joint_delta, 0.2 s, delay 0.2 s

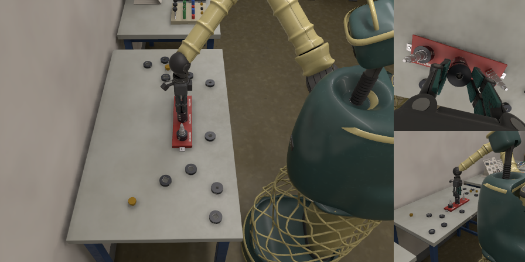R joints 142 35 27 117 -58 -53 41, 654 -234 119, 0 0 -100, 11 -99 0, 48. Torso joints 613. Base. Camera 509 769 1153, 5 -64 -77, -100 -8 1

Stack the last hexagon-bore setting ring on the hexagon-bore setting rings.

R487501499503484511511490 B500500500
